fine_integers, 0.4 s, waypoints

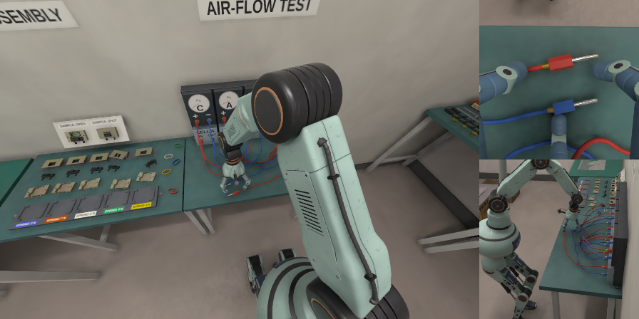R 380 159 26, -24 -1 -97, 48 87 -13, 73, tips 0 -44 146, 39 23 147, -38 22 146. Base. Head -10 54. Camera 46 197 693, 58 -10 -81, -17 -98 0
38046,15880,2581,-7434,-28064,1061,7286,0,-4414,14643,3880,2251,14664,-3846,2199,14621,0,0,0,-1746,9426

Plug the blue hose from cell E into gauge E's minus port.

35425,15175,2519,-7442,-28059,1039,7273,0,-4422,14640,3898,2204,14603,-3868,2201,14627,-16,1,-2,-1769,9402
